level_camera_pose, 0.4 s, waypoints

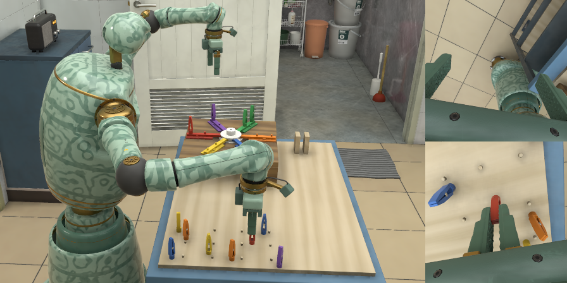R 106 788 1087, 0 100 1, -11 1 -99, 9. L 6 647 1972, -1 100 0, 21 0 -98, 110. Base. Camera 864, 0 44 90, 100 -1 0
R526697522500600501489501401009 L502662743499600500521500402110 B500500500

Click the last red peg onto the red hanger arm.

R521686540500600501490501401000
